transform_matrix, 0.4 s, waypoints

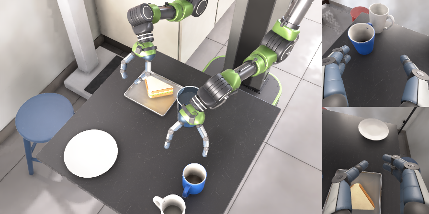R 637 -230 152, 77 -4 -64, 13 -97 22, 33, tips 0 -25 145, 12 24 146, -12 24 146. L 764 90 109, 72 26 -64, 35 -94 0, 117, tips 0 68 146, 12 -66 147, -12 -66 147. Camera 1285 346 1212, -46 -32 -83, -54 84 -2
right matrix: 0.628 0.134 0.767 0.637 0.256 -0.966 -0.041 -0.230 0.735 0.222 -0.641 0.152; gripper: 0.033; thumb: 0.000 -0.025 0.145; index: 0.012 0.024 0.146; middle: -0.012 0.024 0.146
left matrix: 0.603 0.345 0.719 0.764 0.223 -0.938 0.263 0.090 0.766 0.002 -0.643 0.109; gripper: 0.117; thumb: 0.000 0.068 0.146; index: 0.012 -0.066 0.147; middle: -0.012 -0.066 0.147

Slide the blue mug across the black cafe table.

right matrix: 0.629 0.134 0.766 0.637 0.256 -0.966 -0.041 -0.230 0.734 0.222 -0.641 0.151; index: 0.012 0.024 0.147; middle: -0.012 0.024 0.147
left matrix: 0.587 0.413 0.697 0.784 0.266 -0.911 0.316 0.136 0.765 0.000 -0.644 0.092; gripper: 0.098; thumb: 0.000 0.057 0.146; index: 0.012 -0.057 0.147; middle: -0.012 -0.057 0.147
